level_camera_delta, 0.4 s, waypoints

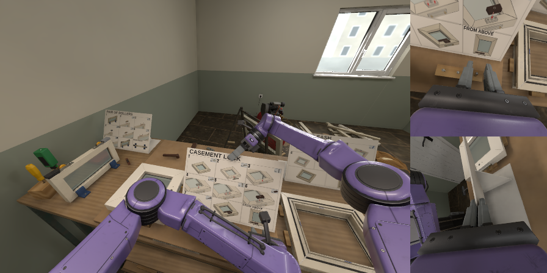R 117 396 459, -72 66 -24, 25 56 79, 7. L 189 551 226, 16 73 66, 97 0 -24, 27. Base. Head 2 32. Camera 1522, 0 53 85, 100 0 0

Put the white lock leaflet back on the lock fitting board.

R500500499500500499515 L500500500 B500500500
